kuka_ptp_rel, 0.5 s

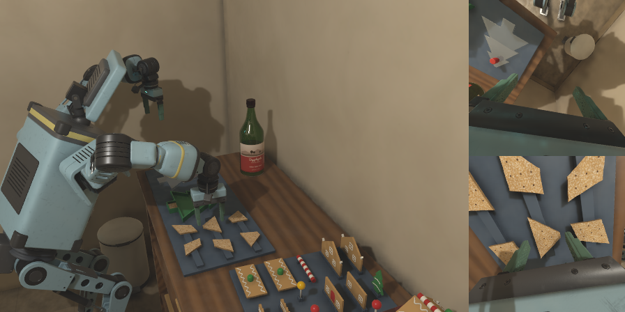R joints 52 129 -39 115 -61 64 113, 319 -557 51, 0 -1 -100, -91 41 0, 70. L joints 157 13 -90 82 -58 101 -107, 467 20 245, 0 0 -100, 0 100 0, 110. Torso joints 318. Base. Camera -364 -1526 855, 57 69 -43, 76 -65 -3

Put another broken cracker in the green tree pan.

R: PTP_REL {A1 -0.63, A2 -0.60, A3 -0.99, A4 0.72, A5 -1.18, A6 -1.77, A7 0.72}
